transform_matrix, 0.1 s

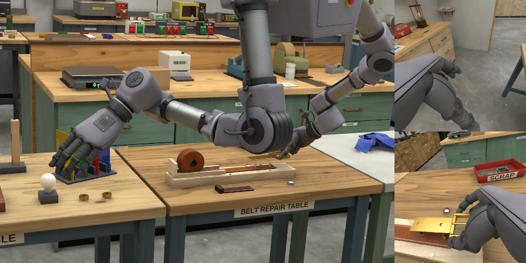R 296 -500 70, 34 58 -74, 80 -59 -10, 30, tips 14 15 124, 23 77 125, 5 45 63, -12 43 56, -27 36 54. L 328 412 247, 48 9 -87, 17 -98 0, 96, tips 15 12 123, 26 -105 124, 5 -106 125, -16 -106 122, -40 -102 103. Base. Camera -664 1325 682, 56 -79 -26, -80 -59 6
right matrix: 0.494 0.800 0.342 0.296 0.555 -0.592 0.584 -0.500 0.670 -0.099 -0.736 0.070; gripper: 0.030; thumb: 0.014 0.015 0.124; index: 0.023 0.077 0.125; middle: 0.005 0.045 0.063; ring: -0.012 0.043 0.056; little: -0.027 0.036 0.054
left matrix: 0.861 0.173 0.479 0.328 0.150 -0.985 0.086 0.412 0.486 -0.002 -0.874 0.247; gripper: 0.096; thumb: 0.015 0.012 0.123; index: 0.026 -0.105 0.124; middle: 0.005 -0.106 0.125; ring: -0.016 -0.106 0.122; little: -0.040 -0.102 0.103
base: 0.000 0.000 0.000

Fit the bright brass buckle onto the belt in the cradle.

right matrix: 0.495 0.798 0.345 0.294 0.550 -0.594 0.586 -0.498 0.673 -0.100 -0.733 0.067; gripper: 0.015; thumb: 0.021 0.050 0.114; index: 0.020 0.042 0.114; middle: 0.005 0.044 0.063; ring: -0.012 0.042 0.056; little: -0.027 0.037 0.054
left matrix: 0.861 0.173 0.479 0.328 0.150 -0.985 0.086 0.412 0.487 -0.002 -0.874 0.248
